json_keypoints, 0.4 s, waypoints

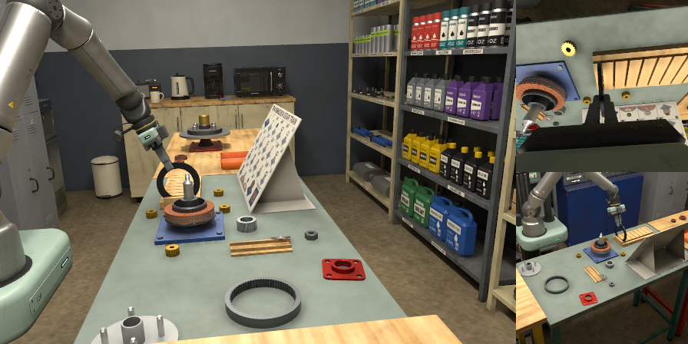R 336 481 952, 42 -1 -91, 0 100 -1, 7. Base. Camera 474 -727 1247, 10 96 -26, 99 -11 -3
{"arm": {"points": [285.6, 481.3, 1060.2, 336.3, 467.2, 951.6, 336.3, 494.0, 951.4]}, "base": [0.0, 0.0, 0.000]}

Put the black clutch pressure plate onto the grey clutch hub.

{"arm": {"points": [270.6, 489.0, 1110.9, 322.9, 466.8, 1004.7, 322.6, 487.1, 1002.3]}}
